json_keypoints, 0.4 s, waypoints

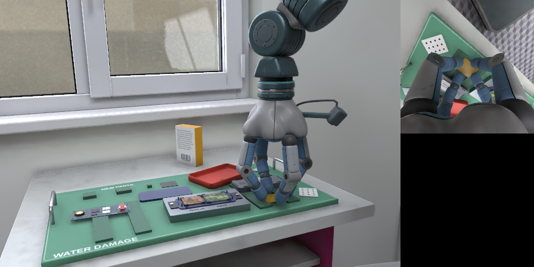R 413 99 31, 0 1 -100, -17 98 1, 28, tips 0 -24 158, 23 0 157, 0 23 158, -22 0 158. Camera -116 274 246, 98 -9 -20, -10 -99 -3
{"arm": {"points": [413.9, 98.7, 151.4, 417.5, 75.7, 31.2, 409.1, 123.3, 31.6], "thumb": [0.0, -23.9, 157.6], "index": [22.6, 0.0, 157.5], "middle": [0.0, 23.4, 157.8], "ring": [-22.4, 0.0, 157.6]}}

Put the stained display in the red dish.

{"arm": {"points": [413.2, 106.6, 178.6, 416.2, 87.3, 58.5, 409.1, 127.7, 58.8], "thumb": [0.0, -19.6, 157.9], "index": [19.3, 0.0, 157.4], "middle": [0.0, 19.8, 158.0], "ring": [-18.9, 0.0, 157.5]}}
